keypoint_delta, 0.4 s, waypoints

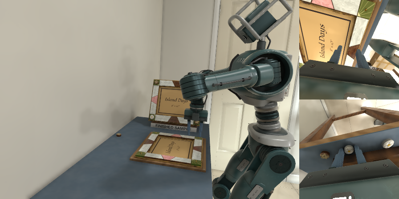R 134 416 1503, -6 97 -24, 97 0 -25, 33. L 237 347 996, -1 100 -1, 97 1 -26, 44. Base. Camera 430, 1 18 98, 100 -4 0

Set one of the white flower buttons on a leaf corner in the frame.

R500495499515501498485501505 L500500500 B500500500
